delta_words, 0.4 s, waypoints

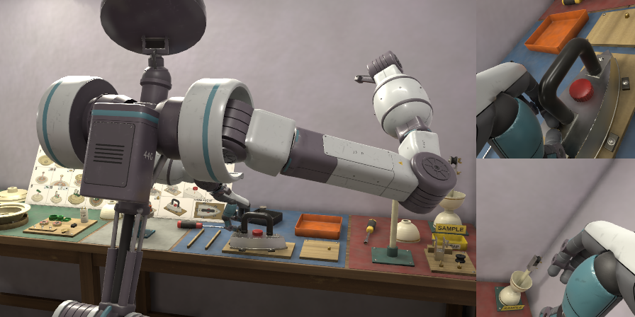R 562 193 1660, 28 93 25, 68 -37 64, 46, tips 22 25 153, 34 91 155, 9 91 154. L -3 614 1725, -1 100 0, -74 -1 -68, 0, tips 24 -45 134, 28 -69 137, 9 -55 79. Base. Camera 677, 0 20 98, 100 0 0

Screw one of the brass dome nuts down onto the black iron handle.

R right 0 close 1t500500500i500500499m500500500 L left 2 down 1 away 3 ccw 7t500501500i500500500m500500500 B500500500
